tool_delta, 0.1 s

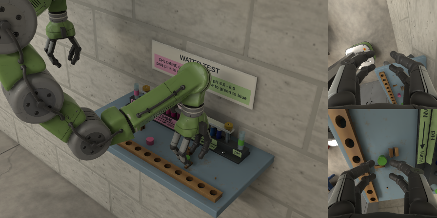R 81 734 899, 0 100 0, 78 0 63, 32, tips 19 -24 147, 18 24 147, -18 24 147, -18 -24 147. L -346 615 1274, 0 100 0, 88 0 48, 34, tips 19 25 147, 18 -25 147, -18 -25 147, -18 25 147. Base. Camera 770, 0 54 84, 100 -1 0

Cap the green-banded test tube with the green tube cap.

R500500503500500500499t500500500i500500500m500500500r500500500 L500500500500500500499t500501500i500500500m500500500r500500500 B500500500
